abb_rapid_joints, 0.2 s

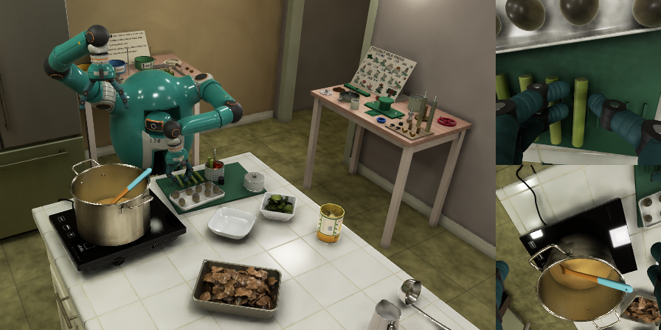R joints 141 72 -92 71 117 -115 -49, 442 -309 422, 11 -3 -99, 18 98 -1, 126, tips 0 -75 146, 12 74 147, -12 74 147. L joints 98 24 -73 86 -90 98 -9, 426 -26 44, 0 15 -99, -2 -99 -15, 17, tips 0 18 145, 12 -16 146, -12 -16 147. Torso joints 479. Base. Camera 2062 -615 1115, -76 42 -50, 45 89 6
T_ROB_R: MoveAbsJ [141.1,71.9,-92.5,70.7,117.3,-115.4,-48.7], vmax, fine, tool0;
T_ROB_R: g_MoveTo 126.1;
T_ROB_R: Set_thumb [0.0,-74.9,145.6];
T_ROB_R: Set_index [11.5,73.7,146.7];
T_ROB_R: Set_middle [-11.5,73.7,146.7];
T_ROB_L: MoveAbsJ [98.1,24.1,-73.5,86.2,-90.4,98.0,-9.2], vmax, fine, tool0;
T_ROB_L: g_MoveTo 16.5;
T_ROB_L: Set_thumb [0.0,17.5,145.1];
T_ROB_L: Set_index [11.5,-15.8,146.1];
T_ROB_L: Set_middle [-11.5,-16.4,146.5];
Set_torso [479.4];
Set_base [0.0,0.0,0.0];

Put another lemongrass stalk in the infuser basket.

T_ROB_R: Set_index [11.5,73.6,146.8];
T_ROB_R: Set_middle [-11.5,73.6,146.8];
T_ROB_L: MoveAbsJ [97.4,23.9,-74.1,86.3,-91.1,97.3,-9.2], vmax, fine, tool0;
T_ROB_L: g_MoveTo 16.1;
T_ROB_L: Set_thumb [0.0,17.6,145.1];
T_ROB_L: Set_index [11.5,-15.5,146.0];
T_ROB_L: Set_middle [-11.5,-15.9,146.5];
